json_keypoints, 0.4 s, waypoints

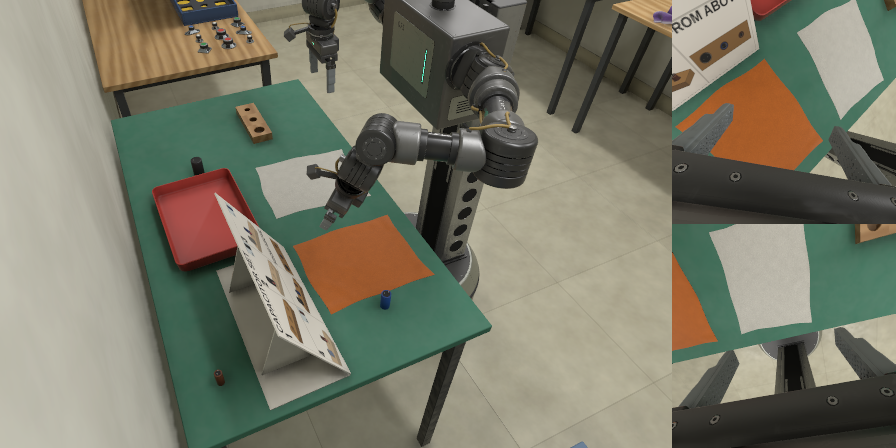R 384 -49 329, 0 0 -100, 0 -100 0, 110. L 510 339 223, 4 -48 -87, -74 -61 30, 110. Base. Camera 857 1126 1032, -28 -64 -71, -92 40 0
{"right": {"points": [383.5, -48.8, 449.5, 383.5, 16.2, 329.5, 383.6, -113.8, 329.5]}, "left": {"points": [504.9, 397.1, 328.2, 462.2, 299.6, 242.8, 557.9, 378.5, 203.8]}, "base": [0.0, 0.0, 0.000]}

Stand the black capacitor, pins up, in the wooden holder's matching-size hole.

{"right": {"points": [383.6, -48.7, 449.7, 383.5, 16.4, 329.7, 383.7, -113.6, 329.7]}, "left": {"points": [502.2, 417.8, 368.1, 452.2, 376.4, 248.0, 552.6, 458.9, 248.2]}}
